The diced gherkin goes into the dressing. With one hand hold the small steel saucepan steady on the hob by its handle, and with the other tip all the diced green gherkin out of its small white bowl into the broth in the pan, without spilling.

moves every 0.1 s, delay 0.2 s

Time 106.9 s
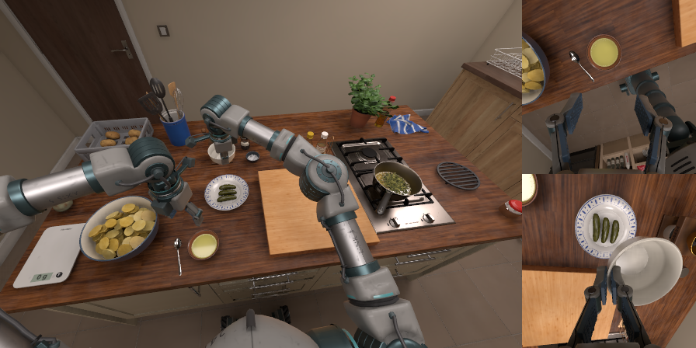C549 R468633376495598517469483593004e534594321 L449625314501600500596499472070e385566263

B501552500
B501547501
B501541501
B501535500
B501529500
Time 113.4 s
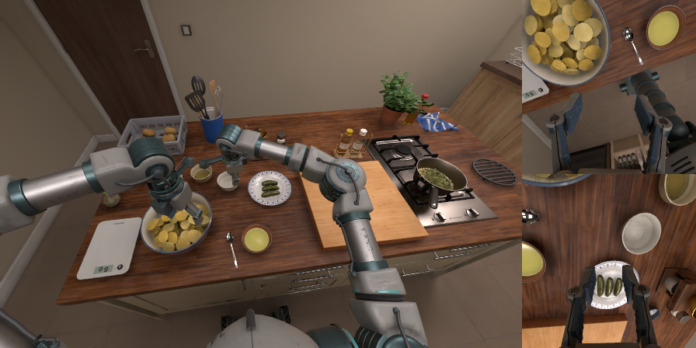C549 R475651370494598517470482594036e551602326 L449625314500600500596500472070e388566263

hold
hold
hold
hold
hold
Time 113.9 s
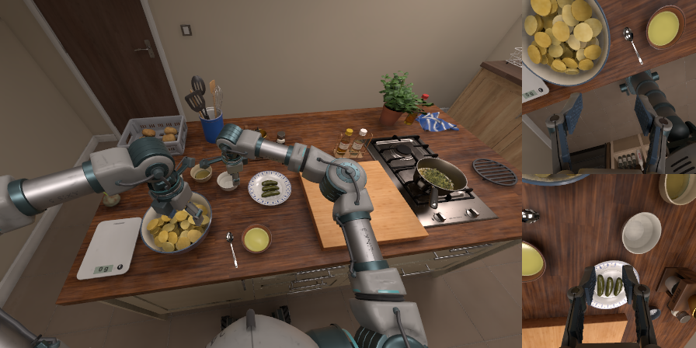C549 R475651370494598517470482594036e551602326 L449625314500600500596500472070e388566263

hold
hold
hold
hold
hold
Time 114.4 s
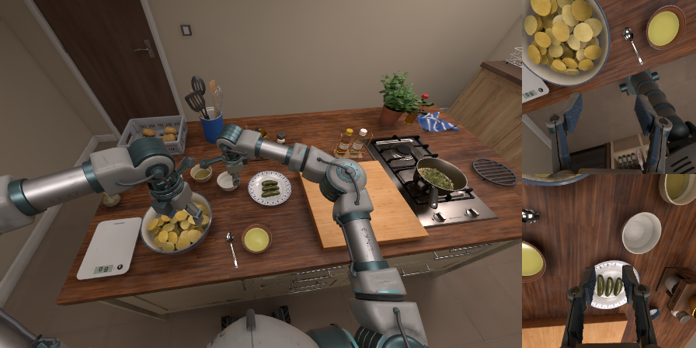C549 R475651370494598517470482594036e551602326 L449625314500600500596500472070e388566263

hold
hold
hold
hold
hold
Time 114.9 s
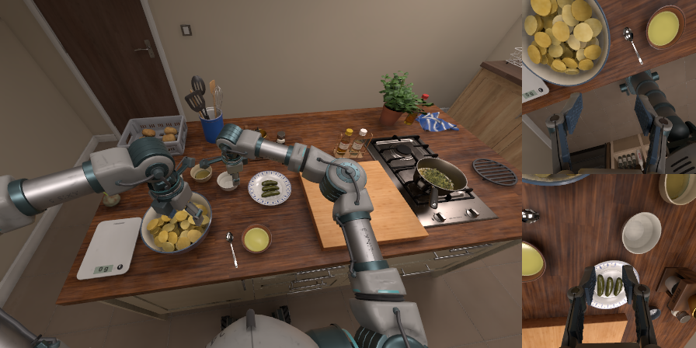C549 R475651370494598517470482594036e551602326 L449625314500600500596500472070e388566263

done
